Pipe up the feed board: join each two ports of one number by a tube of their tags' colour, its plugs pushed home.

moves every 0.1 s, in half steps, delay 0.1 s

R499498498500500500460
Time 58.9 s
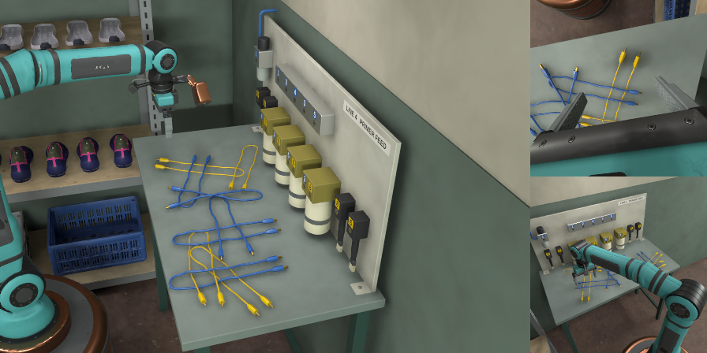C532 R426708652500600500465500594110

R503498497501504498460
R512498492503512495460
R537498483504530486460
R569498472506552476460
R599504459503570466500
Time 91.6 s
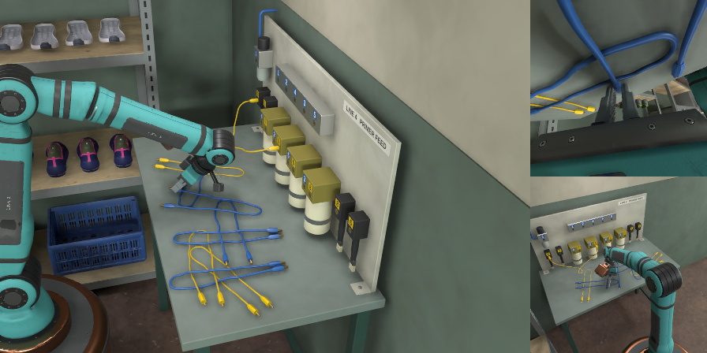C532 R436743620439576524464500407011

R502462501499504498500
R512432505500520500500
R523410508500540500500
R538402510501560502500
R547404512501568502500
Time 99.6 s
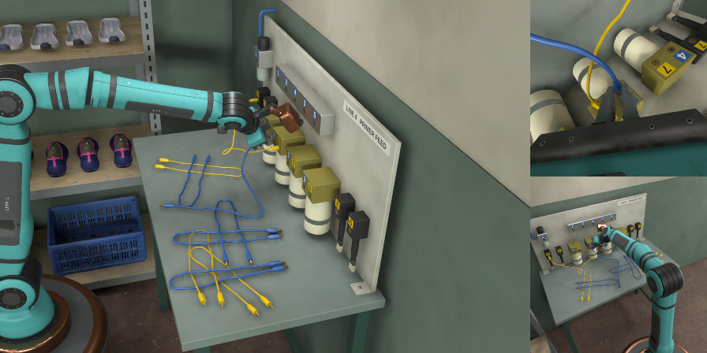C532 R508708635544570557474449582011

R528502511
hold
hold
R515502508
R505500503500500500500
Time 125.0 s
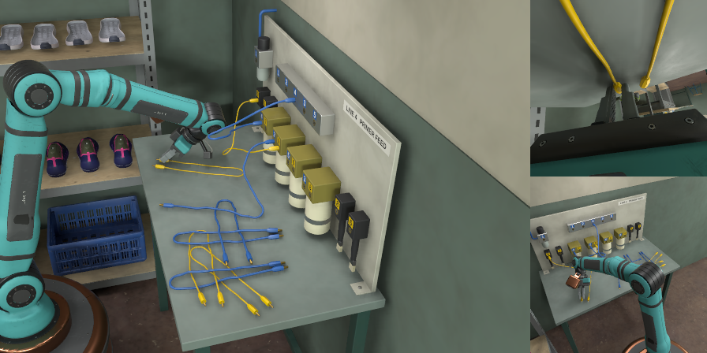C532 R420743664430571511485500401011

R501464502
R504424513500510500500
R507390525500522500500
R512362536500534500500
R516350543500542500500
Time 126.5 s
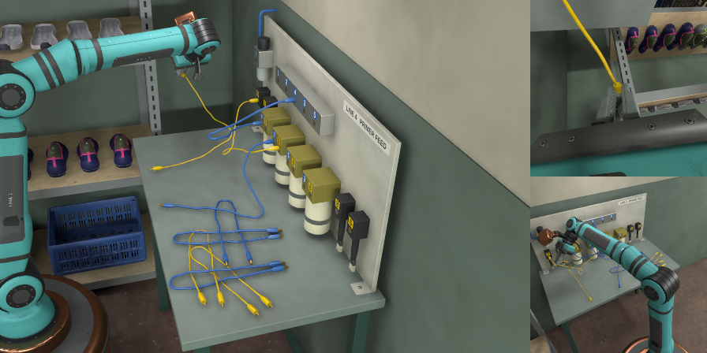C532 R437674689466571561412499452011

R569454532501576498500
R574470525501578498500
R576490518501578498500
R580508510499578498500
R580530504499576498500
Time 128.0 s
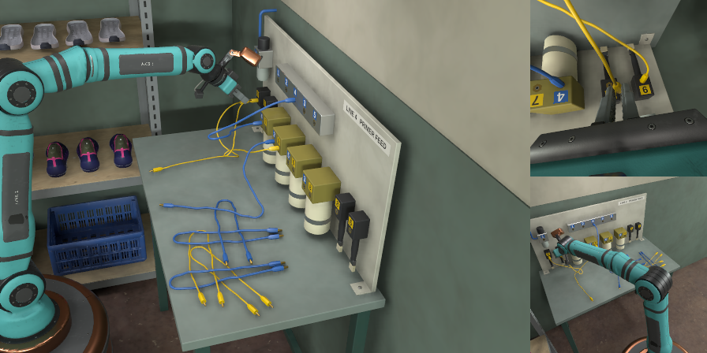C532 R489702690561572532455499589011

R541532497499528498500
R520512498
hold
hold
hold
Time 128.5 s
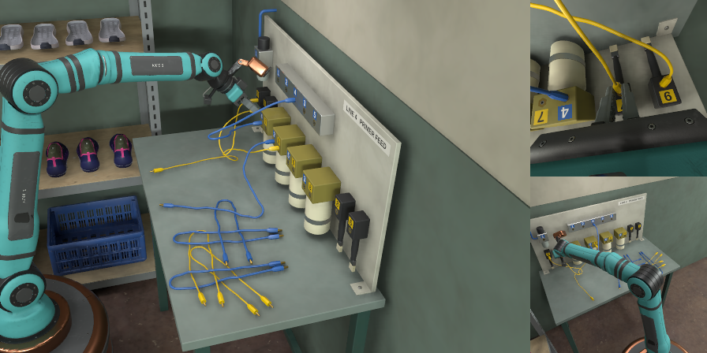C532 R496708690566572521470500595011

hold
hold
hold
R506498500
R516498504
R520498505
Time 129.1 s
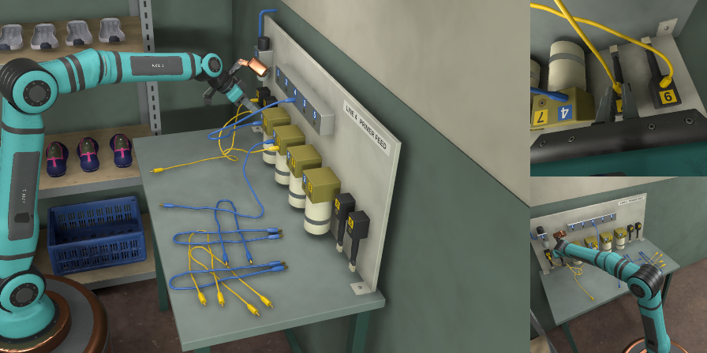C532 R496708690566572521470500595011

R522498504
R522498504501500496500
R529500506
R531502508500500494500
R531502508502500493500
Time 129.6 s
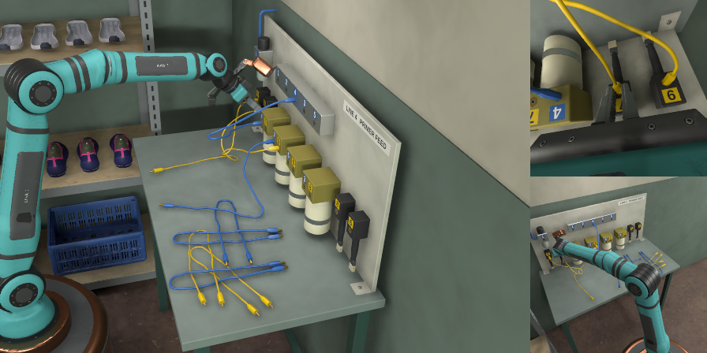C532 R500708691567571521470500595011

R529502508502500493500
hold
hold
R520502505
R509500502501500498500
R499496498502500499500
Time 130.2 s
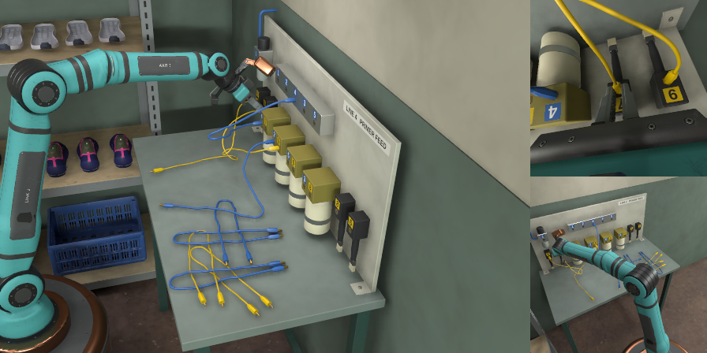C532 R501708691567572520471501596011

R498496499501500502500
hold
hold
hold
R501496498501500498511
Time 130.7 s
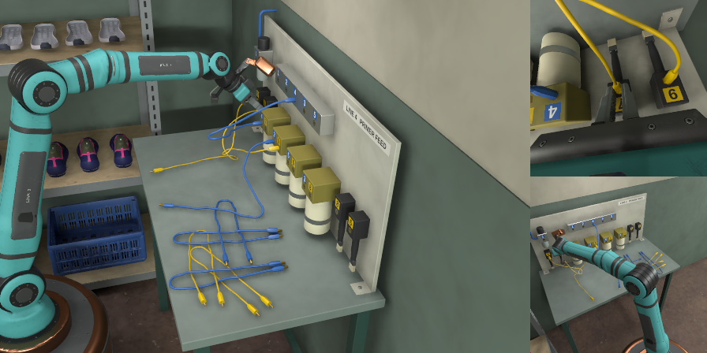C532 R501708691566572520471500596011

hold
hold
R499496496500500500500
R497494497
R490482495
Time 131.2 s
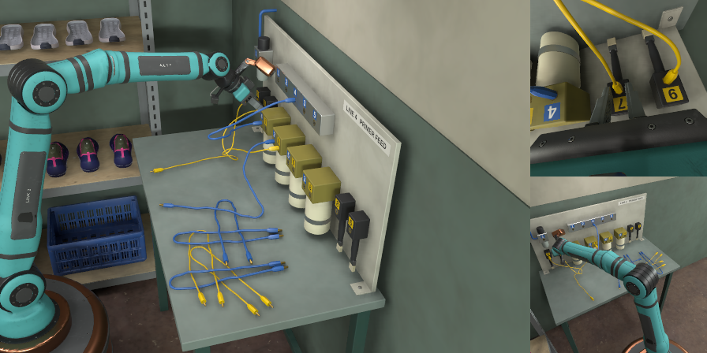C532 R502708692566572520471500596022

R480464495500498500500
R460434497501484502500
R438416501499468502500
R419416508498446507500
R408430514496430509500
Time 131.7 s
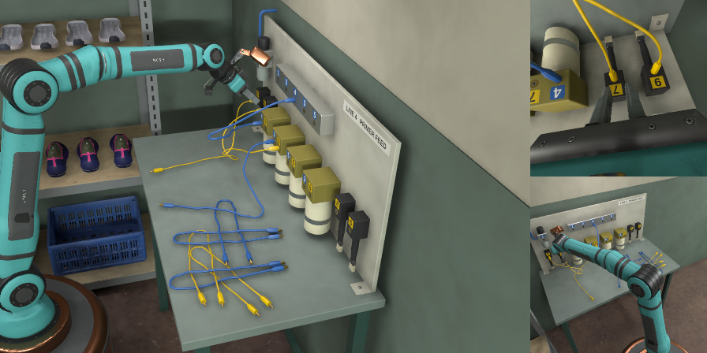C532 R495698692563573527461500592022

R407456516493418512500
R408476514489412513500
R407492508485410513500
R407504502483408513500
R407516493480408512500
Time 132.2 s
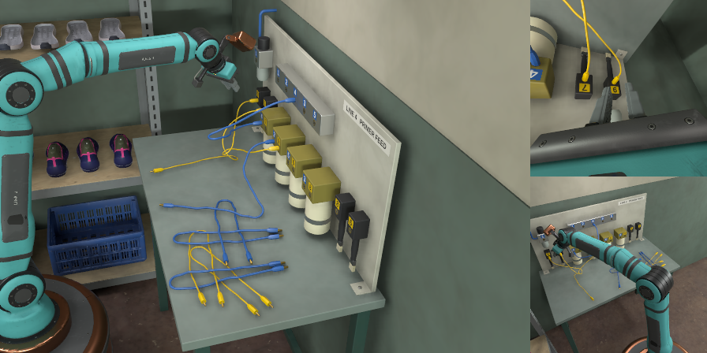C532 R478691694538579548421501561022

R408526485480406510500
R407534474481404505500
R407540464482402503500
R406544454486400502500
R405550444490398501500
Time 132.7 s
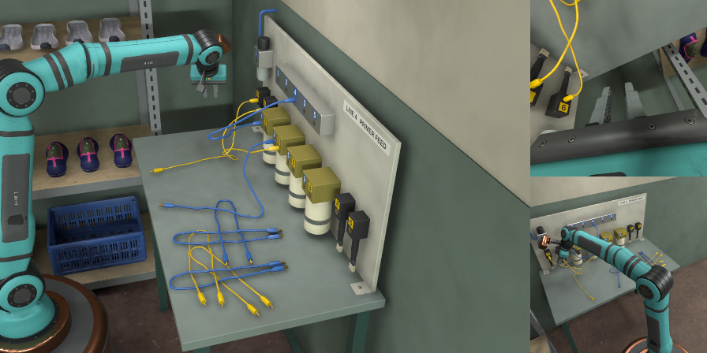C532 R457697691497588548400502491022

R406554431497398503500
R407558422501398504500
R411562413504398507500
R414564408505398509500
R418566401503400512500
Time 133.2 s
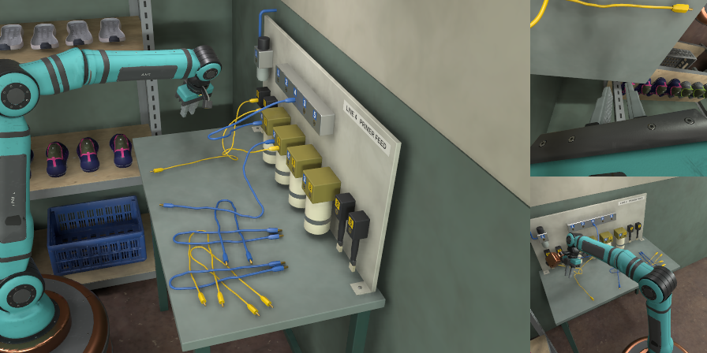C532 R438709677466588533432501427022

R423568397504400513500
R428572394501402512500
R435574396499404511500
R447572409498414507500
R461564428497426505500
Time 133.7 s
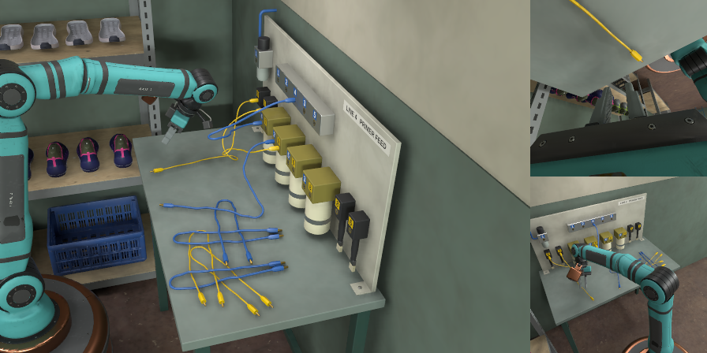C532 R423724656447585504495501400022

R478550452497446503500
R488536474496462501500
R497520488
hold
hold
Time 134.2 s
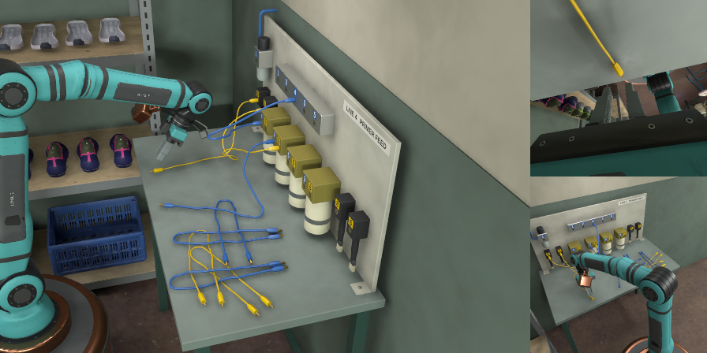C532 R419732649447584485528500404022

hold
R495518495499500498500
R492536494501500498500
R490550493
R490550495
R495540495
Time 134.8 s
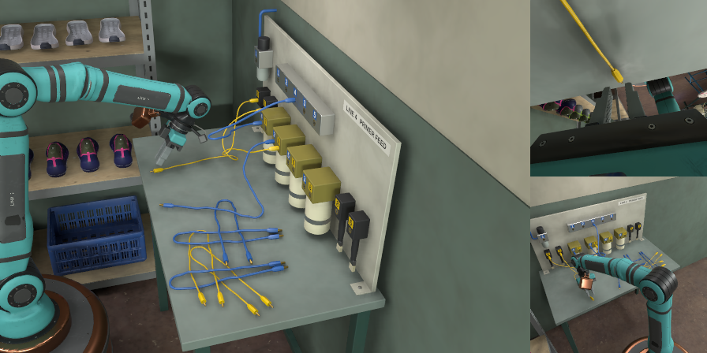C532 R418737648448584485528500404022

R497528497
hold
R498504499
hold
R498498499500500500478
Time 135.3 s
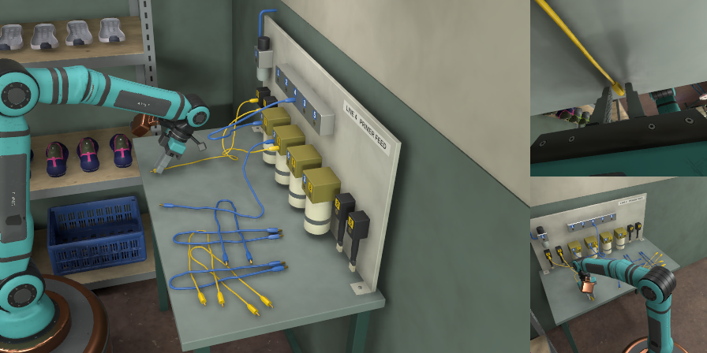C532 R418743648448584485528500404022

hold
hold
hold
hold
hold
R500482500
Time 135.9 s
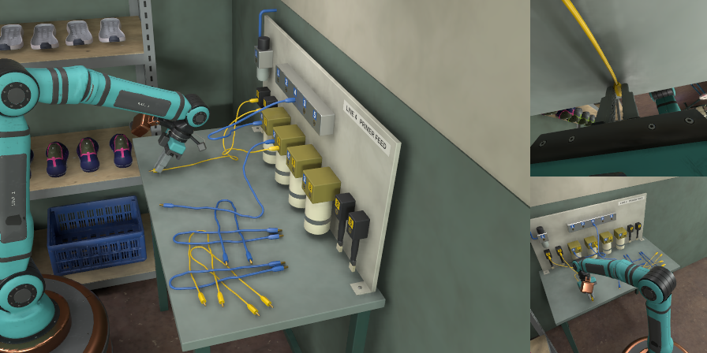C532 R418743648448584485528500404011

R499462502499502498500
R501422512496516499500
R502390522493534498500
R505364534489552497500
R509356539487564498500
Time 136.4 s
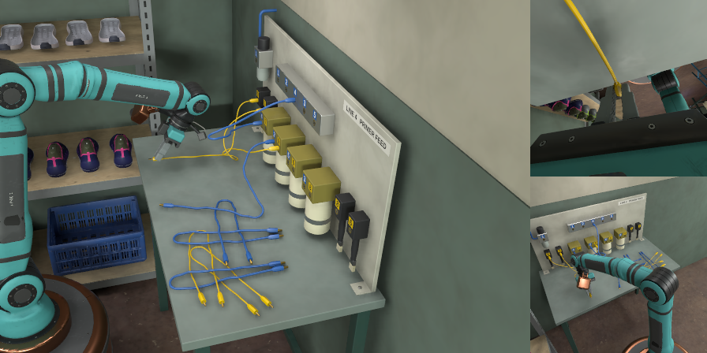C532 R418731650447584489517497402011

R513356540485570500500
R518364541484572502500
R521374538485574504500
R525384537485574504500
R528394534487574506500
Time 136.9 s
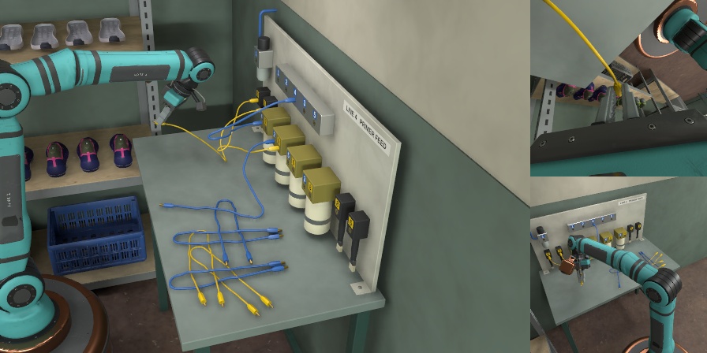C532 R422703659446584506468486406011

R534402530488574508500
R537414527488574510500
R540424522489574512500
R543434519489572512500
R546442514491572513500
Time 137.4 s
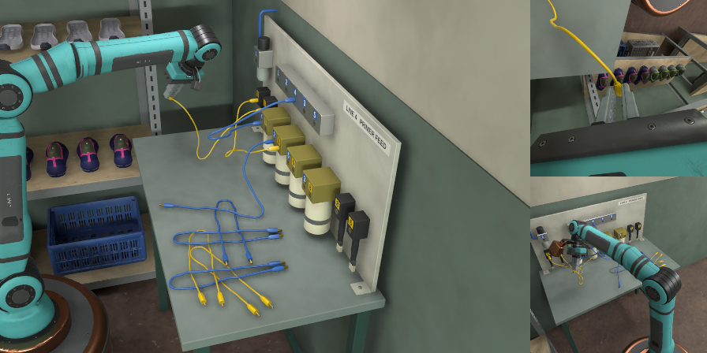C532 R429685665449582526427474437011

R549450513491572513500
R552460508494572514500
R555468505496572514500
R558476500498572515500
R562486497498574515500
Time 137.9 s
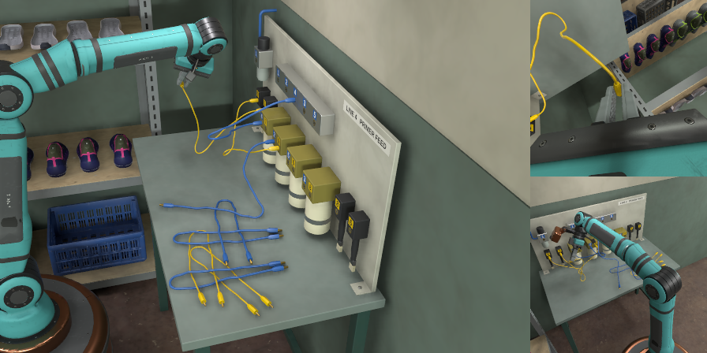C532 R439676667458580543409464478011

R565494494500574515500
R568504489500574515500
R571512486504572513500
R574522481504572515500
R579532478506572513500
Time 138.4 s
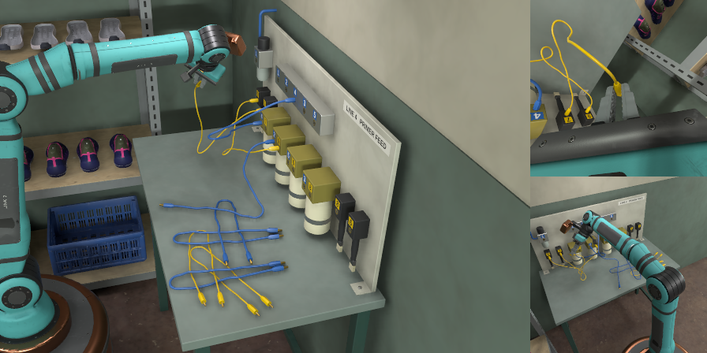C532 R453676666476576561415453525011

R583544476508574512500
R586554473510574512500
R591566470512574511500
R596578466511572509500
R602590463510572507500
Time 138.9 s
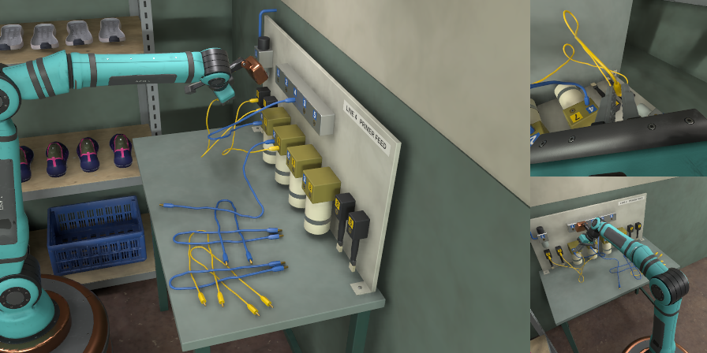C532 R472686661507570571448442562011

R602598465510568505500
R596594473509552504500
R584582480504532501500
R562562493502514499500
R541538499
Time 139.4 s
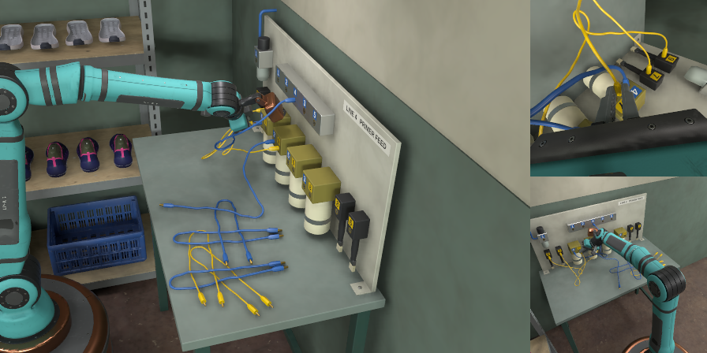C532 R491703655531566568476436573011

R519518501
hold
hold
hold
hold
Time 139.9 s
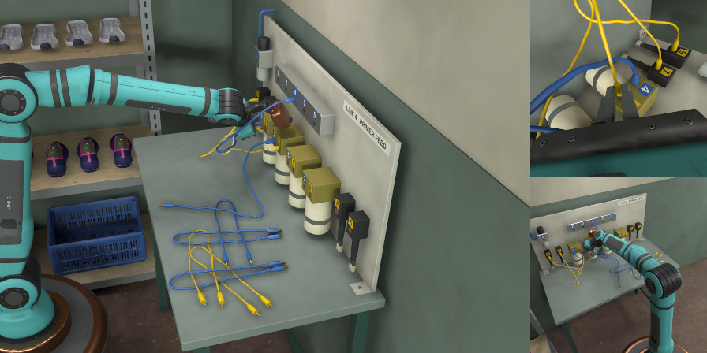C532 R496709655532566568477436573011

hold
R498498501
hold
hold
hold
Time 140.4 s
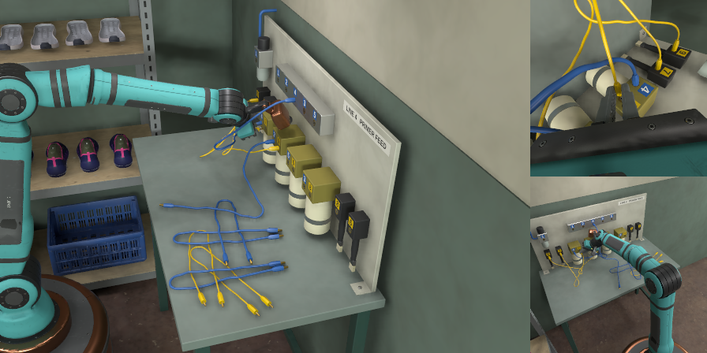C532 R496709655532566568477436573011

hold
R505498503
R512498505
R518498505
R519498507500502500500
R521498507501502498500
R524500510501504496500
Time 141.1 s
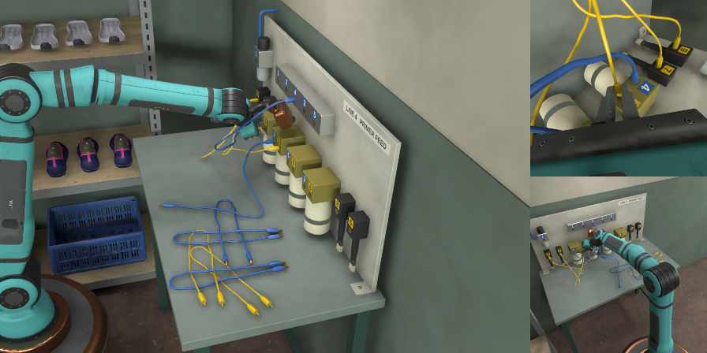C532 R499709656532566568477436573011

R528500511
R529500513502504493500
hold
hold
R515500508503504495500
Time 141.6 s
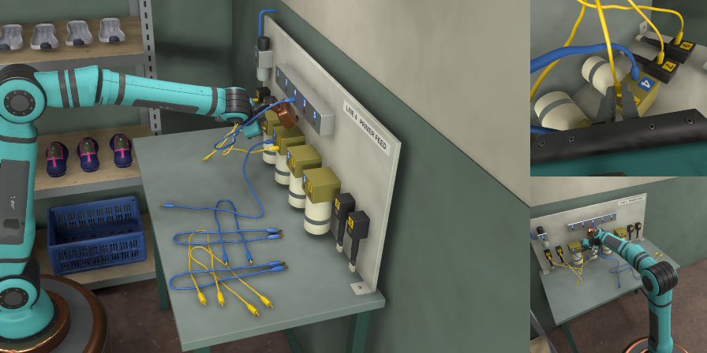C532 R501709657533566568477436573011

hold
R505498505501502498500
R498496499500500500500
hold
R498496499500500500500
hold
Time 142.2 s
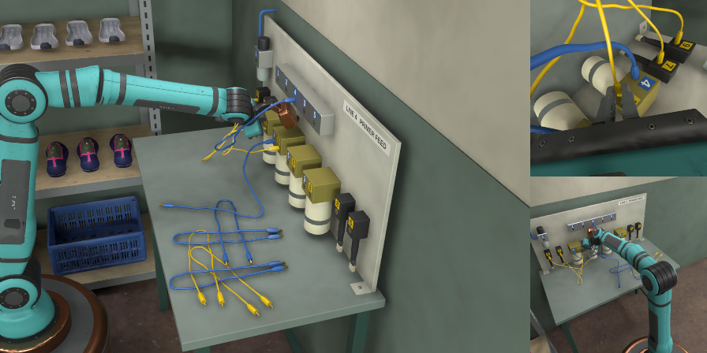C532 R501709657532566568477436573011

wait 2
R491498496498500499511
R480498495496498499500
R458498491495490497500
R440494492495480497500
R427480500498466499500
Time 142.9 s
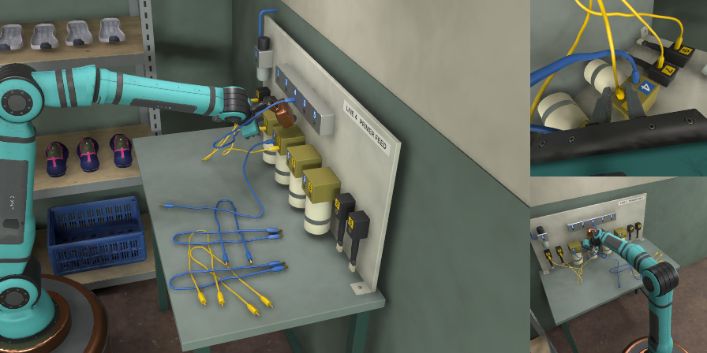C532 R498709656531567567475437574022

R422460510500458500500
R423438520493466498500
R422422524485482492500
R426416523473504487500
R430420518470516484500
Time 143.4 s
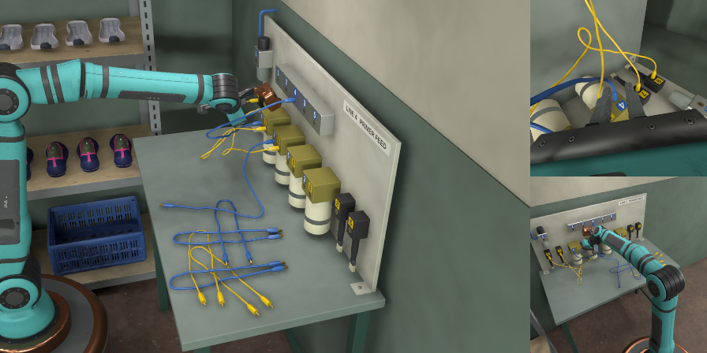C532 R484701658518570570459441569022

R428428502475506484500
R421438485485484485500
R410458461492456486500
R404478442494436485500
R406498425493424483500
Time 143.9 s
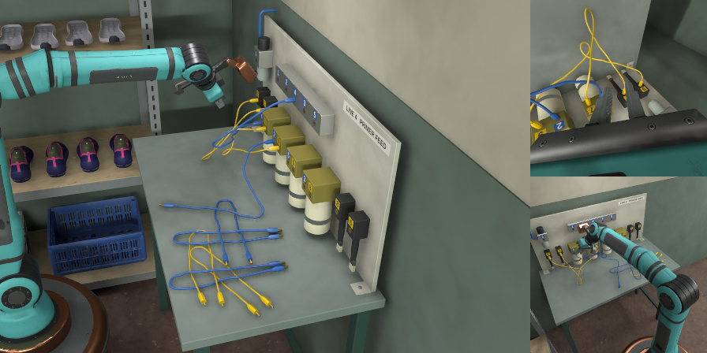C532 R466687657522577560447458573022

R413516415495418483500
R422532408499416482500
R428544402501414481500
R434554398503412480500
R439560397505410480500
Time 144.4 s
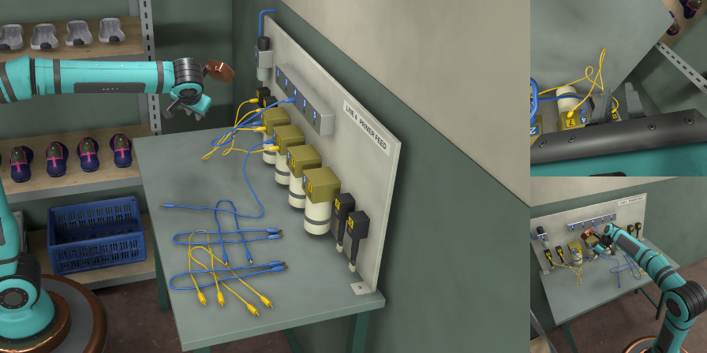C532 R449692639496577563410470531022

R447566401508412483500
R454568405510416485500
R462570409513418486500
R467572414513420488500
R472574416514420490500
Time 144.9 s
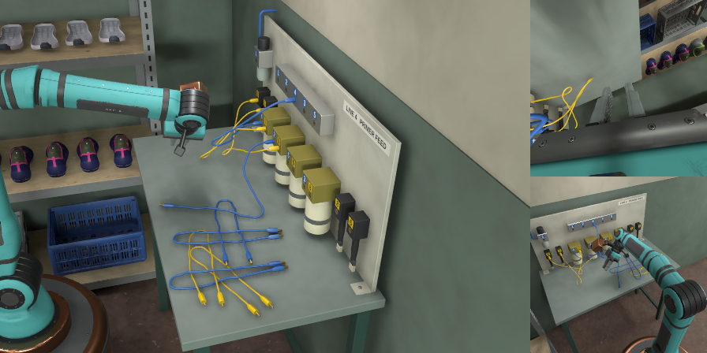C532 R439705620469576558406483472022

R476578422514422492500
R481582426517422493500
R485584432517422495500
R490582443516428498500
R494574456512436499500
